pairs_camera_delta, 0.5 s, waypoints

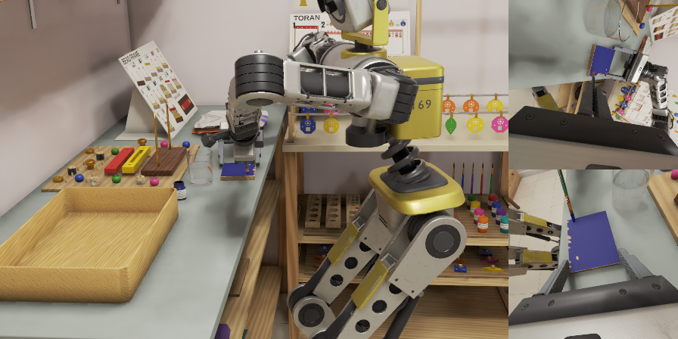R -41 -22 1938, 0 87 -50, -100 2 4, 89. L -21 -36 1729, 3 37 93, -1 -93 37, 5. Base. Camera 591, -4 -95 -31

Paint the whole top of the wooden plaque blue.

R: position x=+0 y=+0 z=+0 grip=-10 | L: position x=+0 y=-4 z=-2 rotation rx=-0.1 ry=+0.0 rz=+0.1 grip=-5 | base forward=+0 left=+0 turn_left=+0.0
